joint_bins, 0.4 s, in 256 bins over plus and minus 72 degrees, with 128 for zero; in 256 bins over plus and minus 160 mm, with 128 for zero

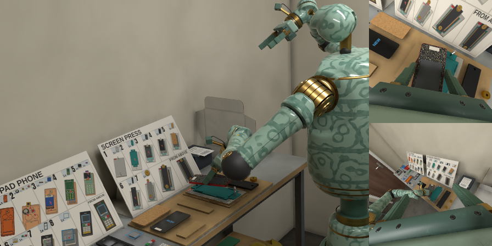R joints 105 39 -50 126 -116 92 24, 368 -36 1406, 47 68 -56, 74 -65 -17, 110. L joints 38 53 -61 124 50 -102 -68, 448 268 957, 57 18 -80, 29 -96 0, 72. Torso joints 417. Base. Camera -635 1601 1705, 64 -71 -29, -76 -64 -8

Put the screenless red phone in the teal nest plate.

128 128 128 128 128 128 128 255 131 123 122 122 120 149 101 148 128 128 128 128
